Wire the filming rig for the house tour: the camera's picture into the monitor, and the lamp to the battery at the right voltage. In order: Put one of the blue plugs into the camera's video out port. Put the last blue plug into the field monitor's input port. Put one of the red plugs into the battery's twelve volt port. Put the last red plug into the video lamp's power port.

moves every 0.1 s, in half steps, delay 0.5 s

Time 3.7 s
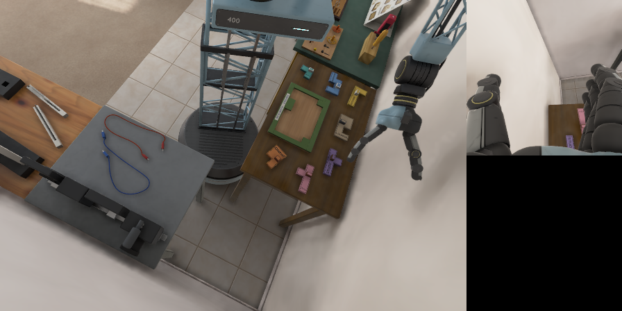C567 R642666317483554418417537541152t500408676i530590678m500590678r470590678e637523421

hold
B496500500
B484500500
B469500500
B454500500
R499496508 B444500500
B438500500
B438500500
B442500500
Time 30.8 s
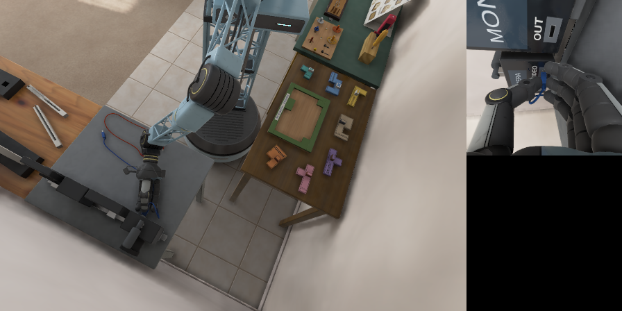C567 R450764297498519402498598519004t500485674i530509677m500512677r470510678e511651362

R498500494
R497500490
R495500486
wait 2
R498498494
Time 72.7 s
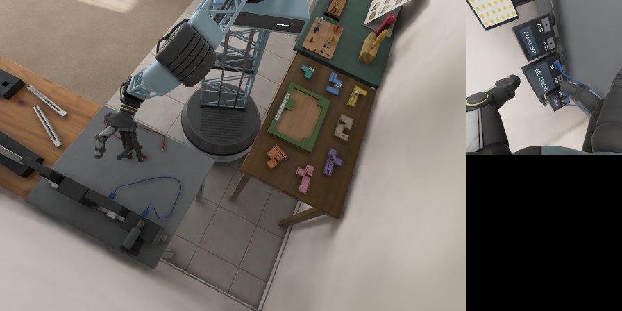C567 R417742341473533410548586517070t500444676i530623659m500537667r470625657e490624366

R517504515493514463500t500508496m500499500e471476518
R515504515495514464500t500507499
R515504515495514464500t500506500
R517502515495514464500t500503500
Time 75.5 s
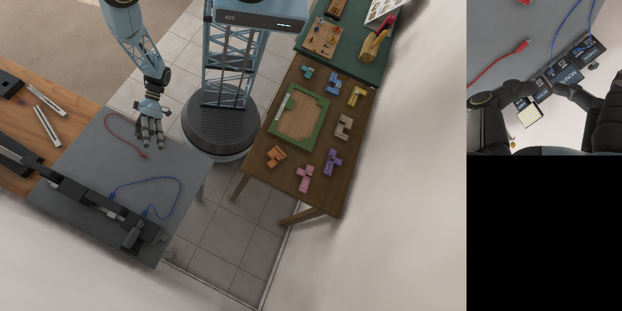C567 R440750363477552417553435445026t500474658i530623659m500523660r470623659e448600400

R513508515494520466500
R515508513496518466500
R515508513496518466500
R515508513494520466500
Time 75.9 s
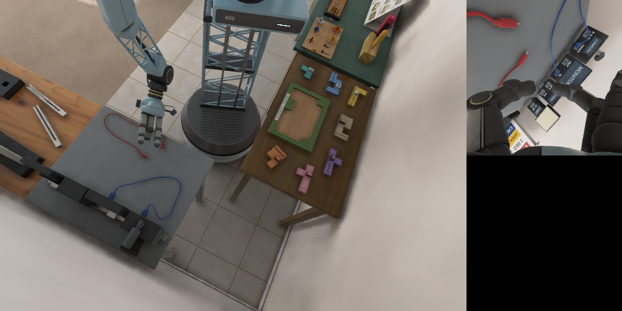C567 R444751366479554418528423442026t500474658i530623659m500523660r470623659e441601408

R515508515494520466500
R515508513494520466500
R513510513496520466500
R515510511496520468500
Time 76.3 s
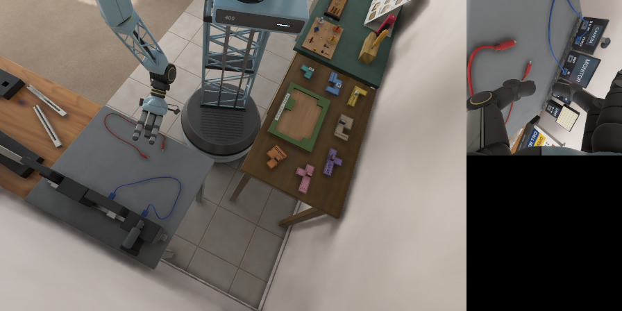C567 R447753369480555419500418443026t500474658i530623659m500523660r470623659e436602415

R513510513496520468500e473514546
R515508511496520466500e472516552
R513508513494522466500
R513508513494522466500
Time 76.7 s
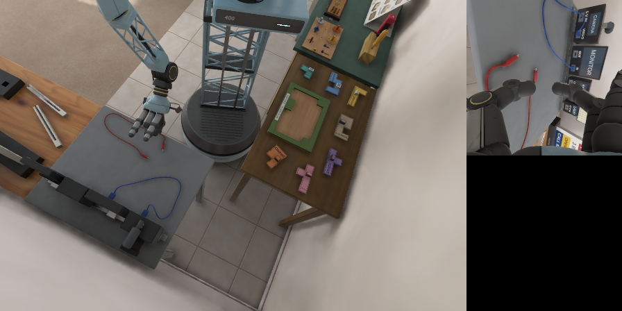C567 R449755371482557420476418448026t500474658i530623659m500523660r470623659e430604423

R513510511496520466500
R511508511496520468500
R511508511496520468500
R513510513496522466500
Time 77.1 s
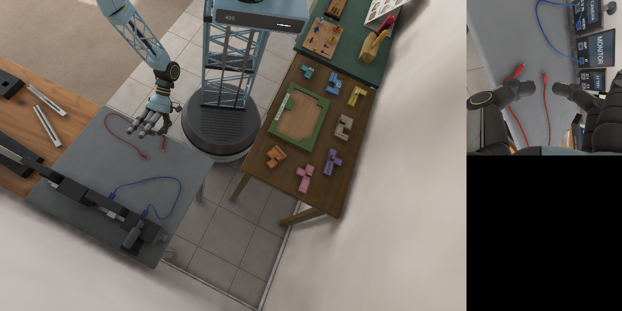C567 R452757374484559421447427456026t500474658i530623659m500523660r470623659e425607432

R511510511496522466500
R511508509496522466500
R509508509496522468500
R511510511496522468500
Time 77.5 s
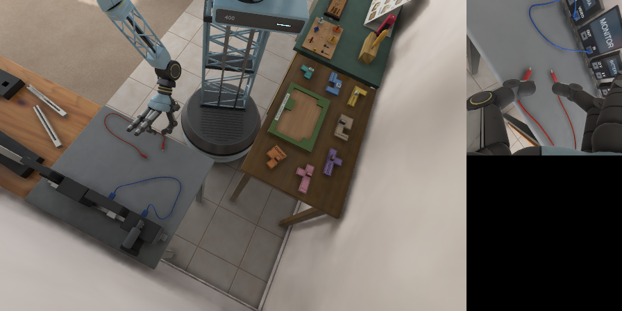C567 R455759376486560421426441468026t500474658i530623659m500523660r470623659e421611441

R509508509496520470500
R510506507496518474500
R506504506497512482500
R504504504499506490500
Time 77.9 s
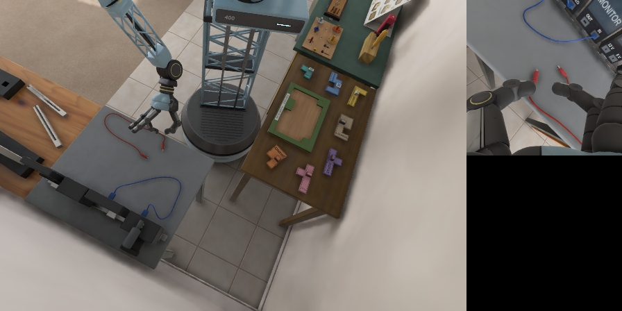C567 R457761378488561421412457481026t500474658i530623659m500523660r470623659e417615451

R500500500500502496500
hold
hold
hold
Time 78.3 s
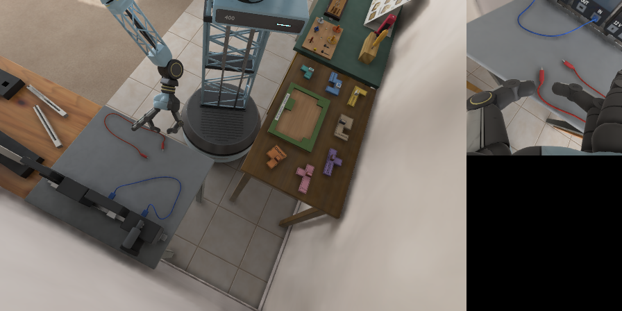C567 R459762380490561421402480497026t500474658i530623659m500523660r470623659e414620461

R498504496
R497510488
R492522469498502498500
R487534455498504498500
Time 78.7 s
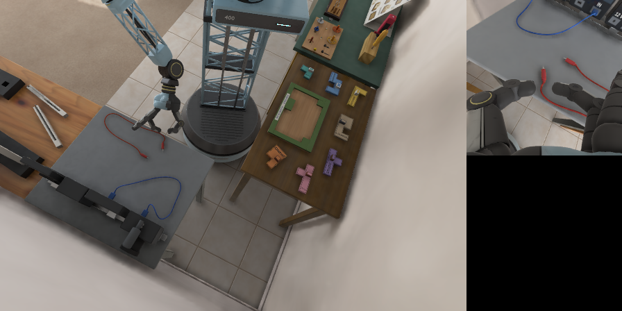C567 R460763380490561422401484500026t500474658i530623659m500523660r470623659e414621463

R489544457
R494542468
R499530484500502500500
R501516492
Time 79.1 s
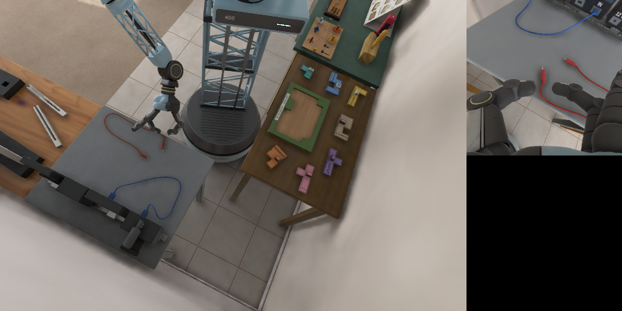C567 R459764379490561421401484500026t500474658i530623659m500523660r470623659e414622462

R500506498
hold
hold
hold
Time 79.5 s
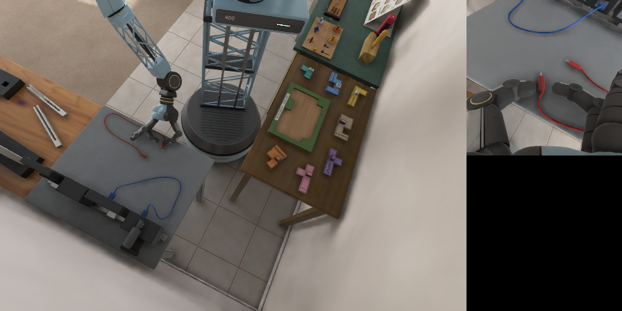C567 R457772371489561421401485502026t500474658i530623659m500523660r470623659e415630458

R500502500
R500504500
R500508502
R500508502
R500510500
R500500500
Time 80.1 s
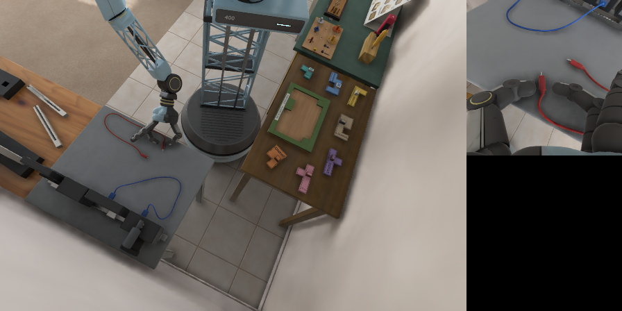C567 R457773370489561421401485503026t500474658i530623659m500523660r470623659e415632457

Rt500500501r500502498
hold
Rr500503497
Rr500503497
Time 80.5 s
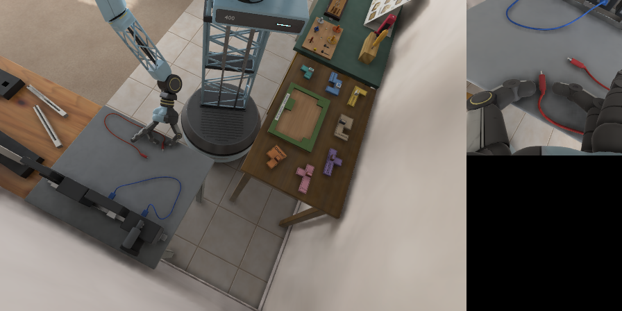C567 R457774370489560421401486503026t500474657i530623659m500523660r470623659e415633457

hold
Rt500503500i500502498m500497500r500502498
Rt500505500m500495500
Rm500495500
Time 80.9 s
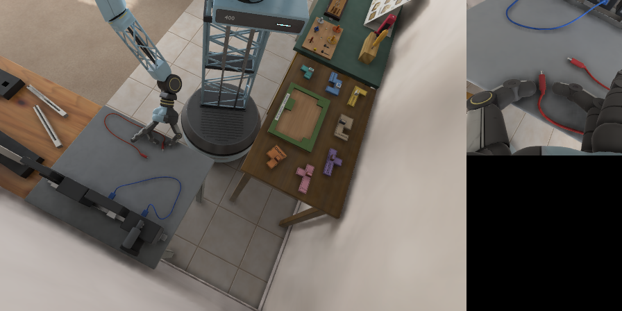C567 R457774370489561421401486503025t500474658i530623659m500523660r470623659e415633457

Rt500504500m500495500
Rt500503500m500495500
Rt500503500m500495500
Rt500503500m500495500
Rt500504500m500495500
Rt500504500m500495500
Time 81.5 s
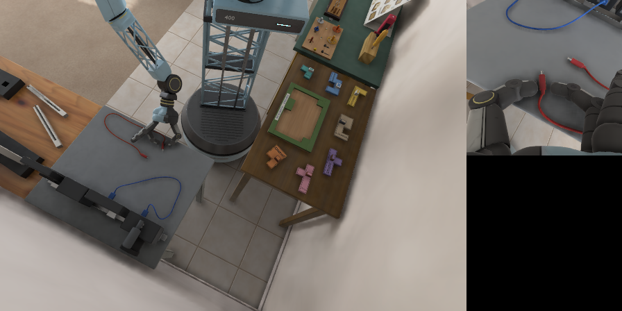C567 R457774370489561421401486503018t500478658i530622659m500519660r470622659e415633457

Rt500504500m500495500
Rt500501499m500498499
Rt500506496i500500499m500490493r500499500
Rt500511493i500497503m500482488r500496503
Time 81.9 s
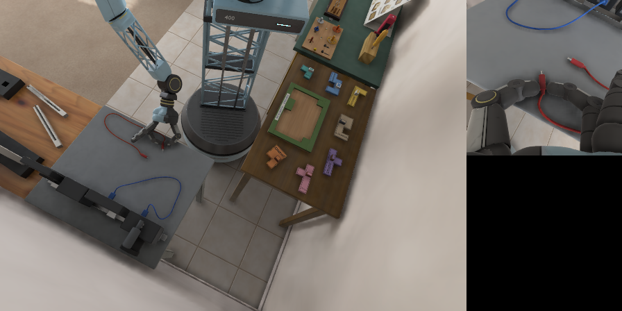C567 R457774370489561421401485503009t500481658i530622660m500514660r470622659e415633457

Rt500515490i500493505m500476483r500493506
R502500500t500516489i500493505m500475482r500492506
Rt500518488i500492506m500474482r500492506
Ri500492505r500492506
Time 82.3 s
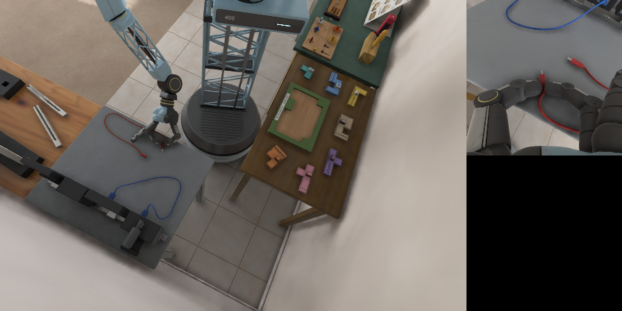C567 R457774370489561421401485503004t500483659i530622660m500511661r470622659e415633457

Ri500492505
hold
Ri500493504r500492506
R502496498
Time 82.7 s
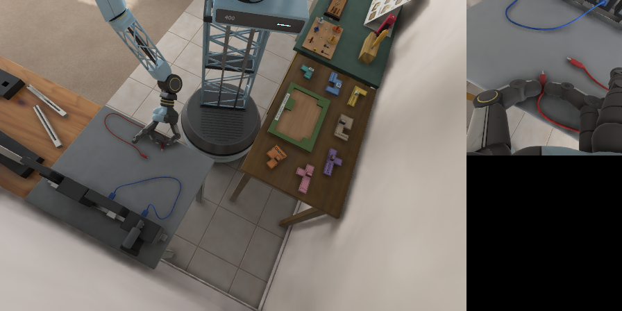C567 R457774370488561421401485503004t500483659i530616664m500510660r470618663e415633456

R502488498i500494503
R502466498
R498444500i500497501r500496503
R498444500t500516490i500496502m500478486
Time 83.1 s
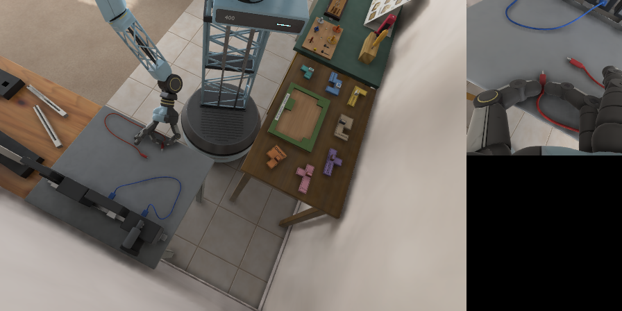C567 R457774371488561421401484503004t500483659i530606671m500510660r470616664e415633456

R500462500t500512492i500494503m500483490r500497502
R502484500t500509494m500487493
Ri500497501r500499500
hold
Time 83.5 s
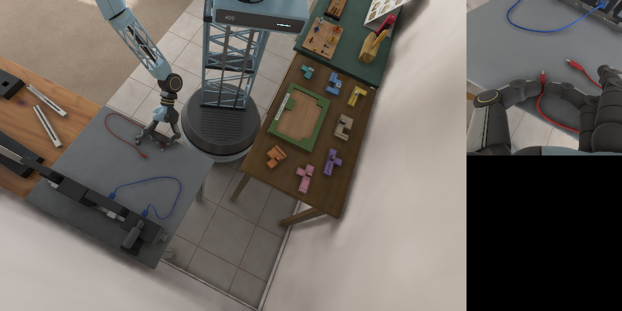C567 R457771370488561421401485503004t500483659i530599675m500510660r470610669e415630456

Ri500501499r500501499
Rr500497502
R498500500r500495503
R496496498
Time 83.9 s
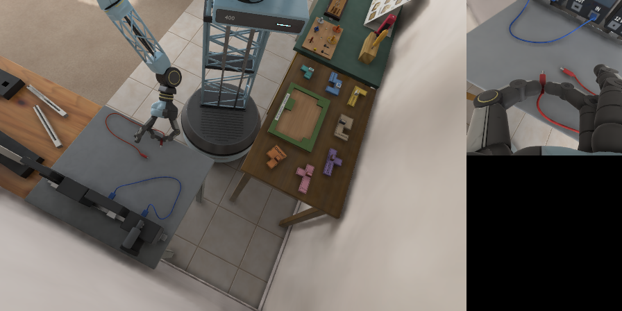C567 R457763370489561421401485503004t500483659i530594677m500510661r470607671e415622457

R489490491500504500500r500499500
R473478478500510500500r500499500
R454468465500516502500r500498500
R435464451500520502500t500510494i500501500m500486492r500497502
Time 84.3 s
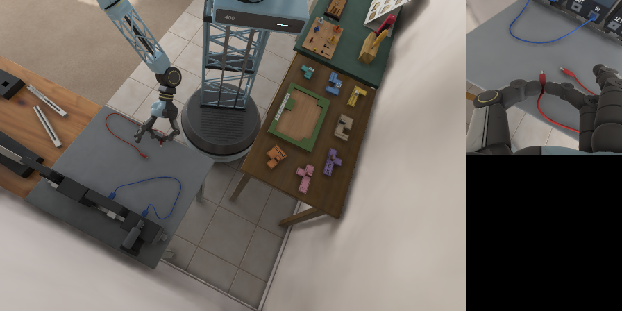C567 R457763370489561421401485503004t500483659i530593677m500510661r470606671e415622457

R424470447500522502500r500496502
R418476440500524500500t500511493m500483490r500496502
R416486440500522500500t500513492m500481488r500498500
R414494436500522502500t500515490m500478485r500499500
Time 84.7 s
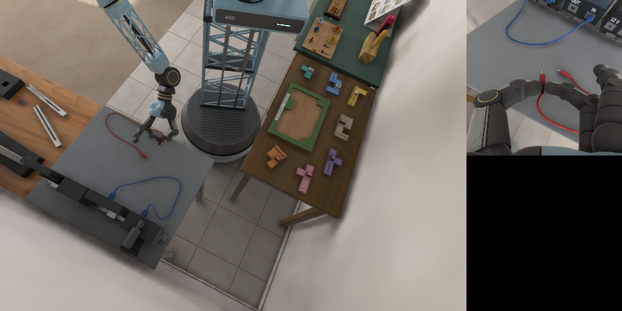C567 R456762369488561421401486504004t500483659i530594677m500510661r470602674e415620457

R414502436500520502500t500516489m500476483r500498500
R418508432500520502500t500518488m500474481
R420514432500520502500
R425520431502520502500
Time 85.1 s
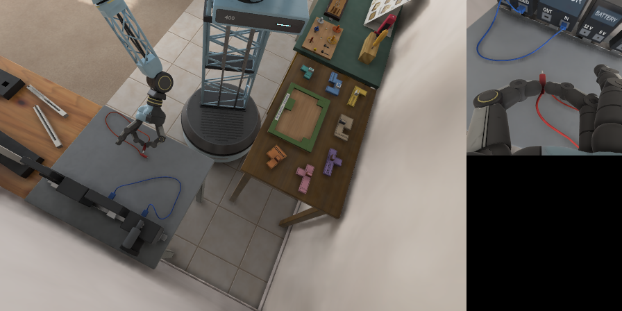C567 R440755358475560424403485520004t500483659i530595676m500510661r470597676e417613452

R431524431502518502500
R442524438500516502500e515530453
R457520453500514500500e513530463
R476512472
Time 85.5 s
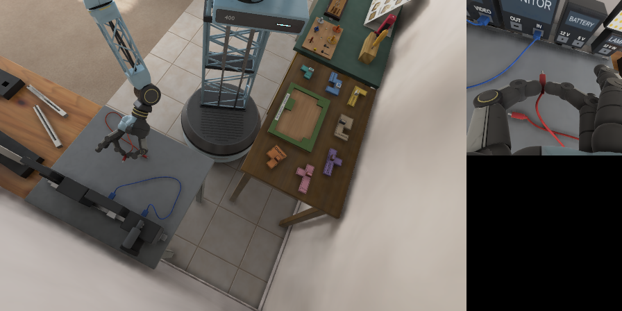C567 R422755346465560428407485533004t500483659i530595676m500510661r470594676e419612444

R491506487
Rt500517488i500499500m500475482
R500500500500502502500t500514491i500497501m500480487r500498501
Rt500510493i500496501m500485491r500496502
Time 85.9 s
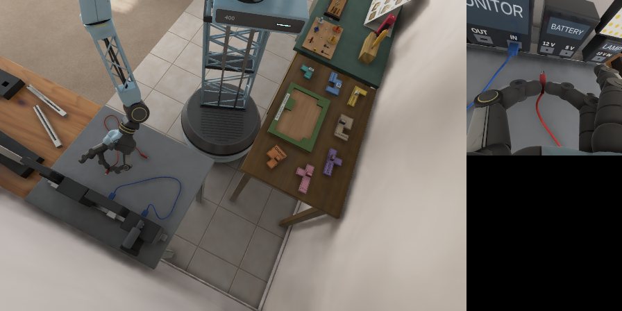C567 R409759333457560433411484543003t500483659i530595676m500510661r470594676e423617434

Rt500509494i500498501m500487493r500498501
R500500502i500501500
Rm500487492r500502499
R496502496
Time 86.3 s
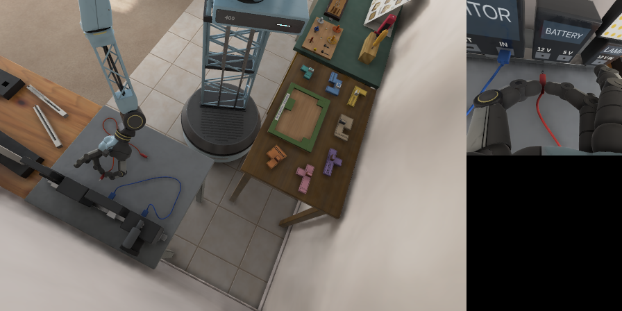C567 R405761328454560435413485547003t500483659i530595677m500510661r470594676e424620431

R493502485
R486506473
R481510461502498500500
R482510467i500501499r500501500
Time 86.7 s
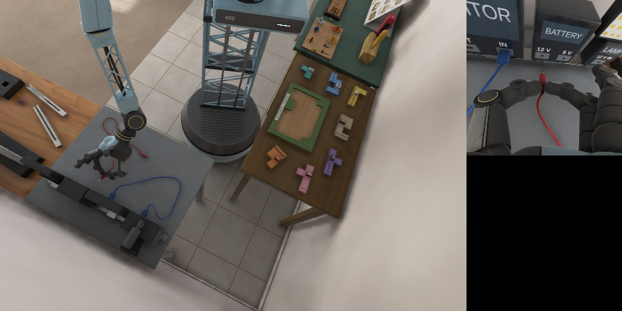C567 R405761328453560435414484548004t500483659i530592678m500510661r470591677e424620430

R491506479m500486492
R498502494t500510493m500485491
Rt500509494m500487492
hold
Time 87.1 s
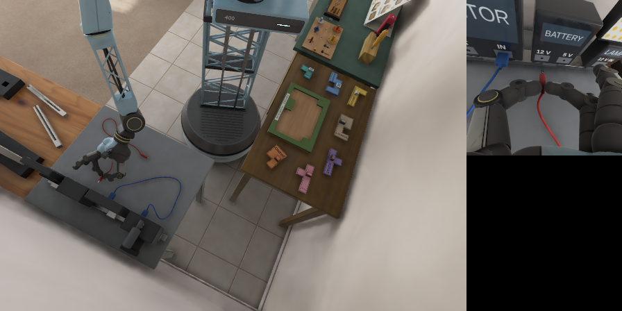C567 R403762326453560435414484548004t500483659i530593677m500510661r470593676e424621429

hold
hold
R498498498
R496498494498502498500
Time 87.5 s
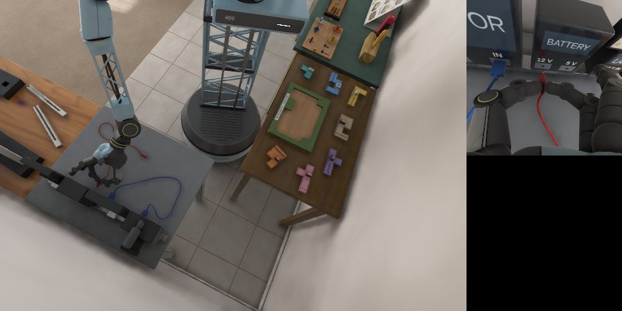C567 R401763321453561435413483547004t500483659i530594676m500510661r470594676e426623426

R495498492
R495500492
R495500490
R497500488
R497498490
R495498490
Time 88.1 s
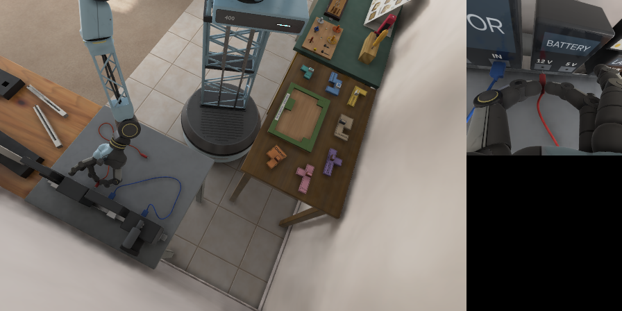C567 R400763320453560435414484548004t500483659i530594676m500510661r470594676e426623426

R502500502t500510494m500485491
R504500504
hold
R500498502
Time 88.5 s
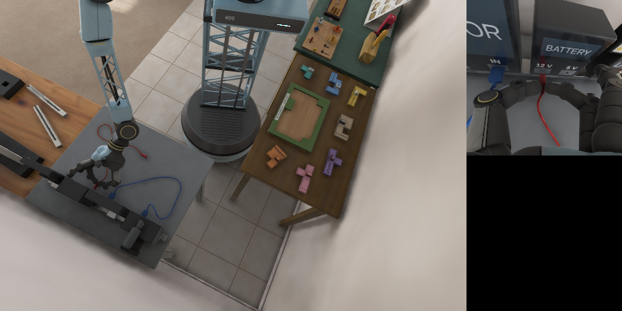C567 R399763318453561435414485548004t500483659i530594676m500510661r470594676e426624425

hold
hold
Rt500509495m500487492
R500498500t500510494m500484490
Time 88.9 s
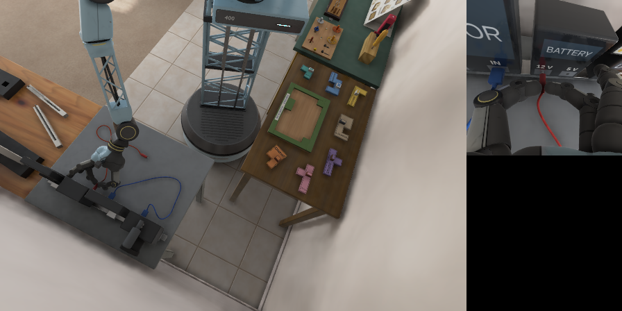C567 R399763318453560435414485548004t500484659i530594676m500510661r470594676e426624424

R498498498t500512492m500482488
Rt500511493i500499500
R498498496t500509494i500499501m500485491r500499501
Rt500511493m500483489r500499500
R496500496t500512492m500480487
Rt500514491i500501500m500478485r500501500
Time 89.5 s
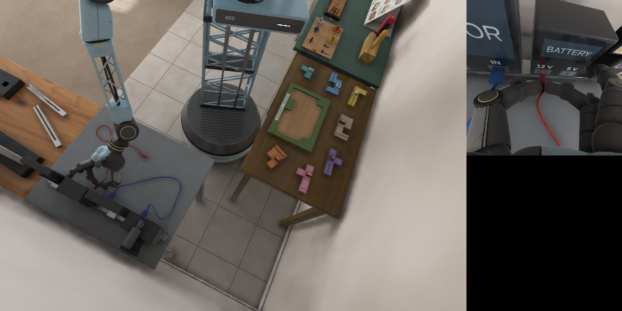C567 R399763318453560435414485548003t500484659i530594676m500510661r470594676e426624425

R496498494t500515490m500475483
Rt500517489m500473480r500501500
hold
R496500494
R497500492
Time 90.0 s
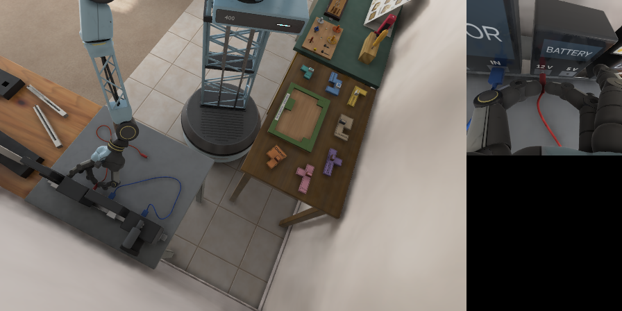C567 R399763318453561435414485548004t500484659i530594677m500511661r470593677e426624424

R497498492
R495498490
hold
R495498490
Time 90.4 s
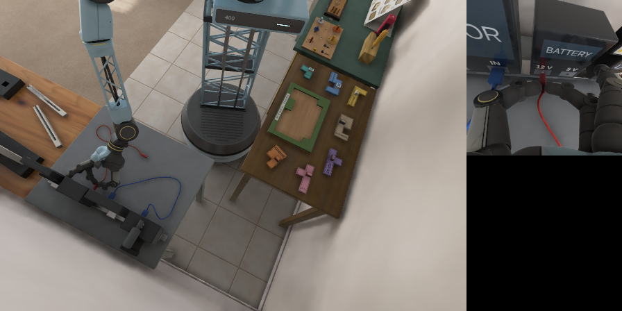C567 R399763318453561436414485548004t500484658i530595677m500511661r470595677e427624424

hold
R495498490
hold
R500500500500500500500
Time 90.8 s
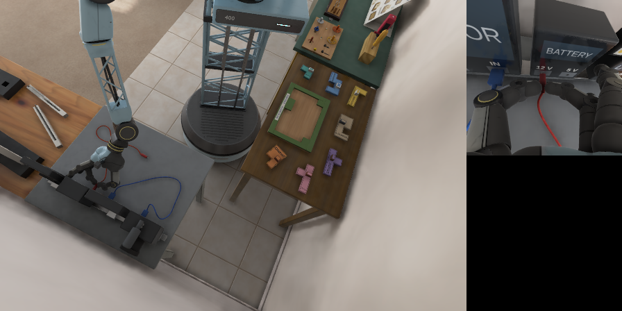C567 R399763317453561436414485548004t500484658i530595677m500511661r470594677e427624424

hold
hold
hold
hold
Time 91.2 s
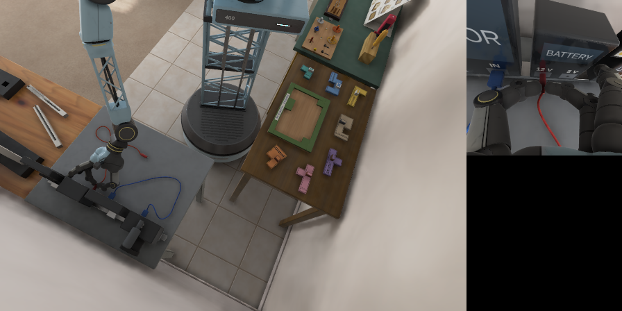C567 R399763317454561436414485548004t500484658i530595677m500511661r470594677e427624424

hold
Rt500514491m500476483
R500500500498500502500t500506497m500489494
Rt500499500m500500501
Rm500501500
Rt500499500
Rt500498500m500502500
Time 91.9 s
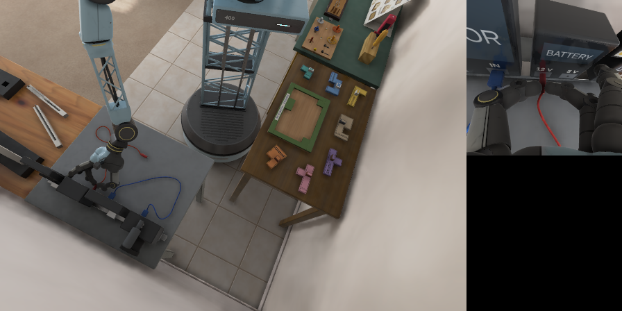C567 R399763317454561436413485548003t500484659i530595677m500511661r470594677e427624424

R500500500t500497500i500502499m500503500r500502499
Rt500495499i500515491m500507499r500516491
Rt500492500i500521487m500509499r500520488
Rt500494500i500522486m500508499r500520488
Rt500497500i500516489r500514490
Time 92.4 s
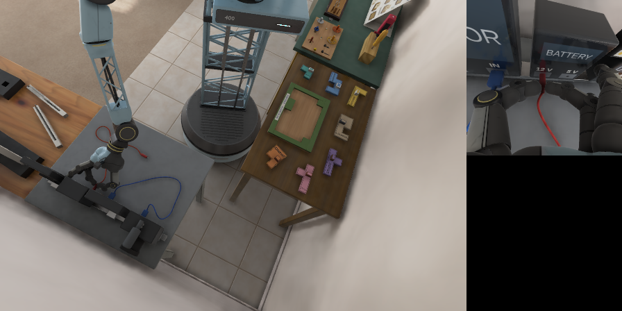C567 R399763317453560435414484548005t500483659i530595677m500511662r470594677e427624424

Ri500510492r500511492
Rr500507494
Ri500502498
Ri500505496
